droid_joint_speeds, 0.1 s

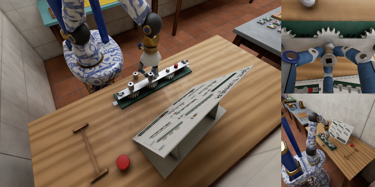R joints -32 17 0 115 0 48 -28, 398 212 928, 0 0 -100, 49 87 0, 21, tips 0 -18 146, 16 10 146, -16 9 146. Torso joints 498. Base. Camera 773 -45 1423, -51 26 -82, 52 85 -5

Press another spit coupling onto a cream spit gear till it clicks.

[0.00, 0.04, 0.00, 0.03, 0.00, -0.07, 0.00, 0.96, 0.000, 0.000, 0.000, 0.000, 0.000, 0.000, 0.000, 0.000, 0.000, -0.001, 0.000, 0.000, 0.00]
